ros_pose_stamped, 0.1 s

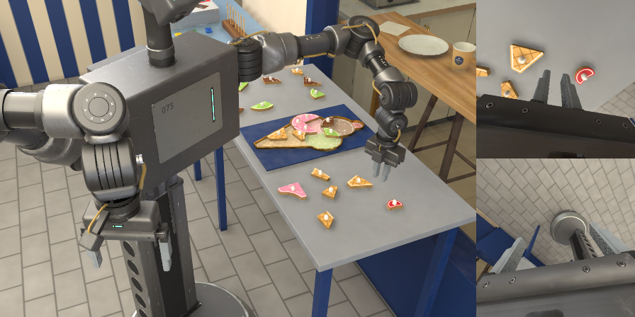R 410 -380 1285, 0 0 -100, -77 -64 0, 110. L 407 514 928, 0 0 -100, 100 -6 0, 20. Base. Camera 957 -664 1945, -56 56 -61, 72 69 -3
right_pose: {position: {x: 0.4101, y: -0.3796, z: 1.2848}, orientation: {x: 0.905, y: -0.426, z: 0.001, w: 0.001}}
right_gripper: {position: 0.1100}
left_pose: {position: {x: 0.4070, y: 0.5136, z: 0.9281}, orientation: {x: -0.726, y: -0.687, z: 0.002, w: 0.001}}
left_gripper: {position: 0.0196}
base: {forward: 0.0000, left: 0.0000, turn_left: 0.000}

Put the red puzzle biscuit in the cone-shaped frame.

right_pose: {position: {x: 0.4098, y: -0.3798, z: 1.2850}, orientation: {x: 0.905, y: -0.426, z: 0.001, w: 0.001}}
left_pose: {position: {x: 0.4537, y: 0.4927, z: 0.9269}, orientation: {x: -0.664, y: -0.748, z: 0.002, w: 0.001}}
